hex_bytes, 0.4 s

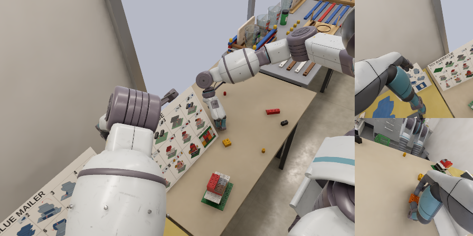R 83 1046 875, 1 100 0, 25 -1 -97, 13, tips 24 34 133, 26 80 136, 9 54 83. L -195 547 409, 0 100 0, 77 0 -64, 119, tips 22 14 152, 30 -130 154, 6 -130 154. Base. Camera 1052, -9 74 67, 99 12 0

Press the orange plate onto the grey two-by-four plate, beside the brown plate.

8B7B5949D7857FC9C3FFF80180C80080080080080080F7DF800800800800800800000800800800800800800800800800800800800
